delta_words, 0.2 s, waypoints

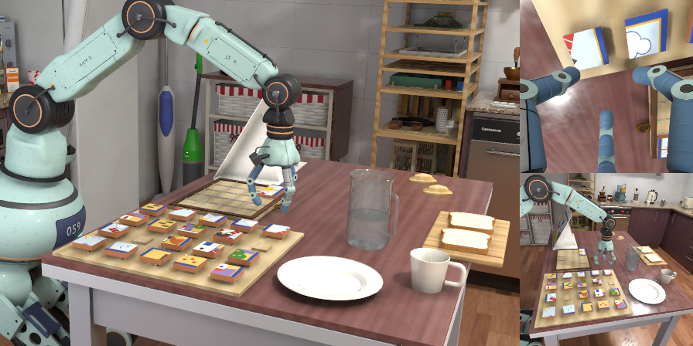R 54 449 1428, 0 100 1, -41 -1 91, 66, tips 0 -41 146, 35 20 146, -35 20 147. Base. Camera 527, 1 26 97, 100 -4 0

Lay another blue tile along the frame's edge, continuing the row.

R right 2 down 24 near 42 ccw 13t500501500i500500500m499501500 B500500500
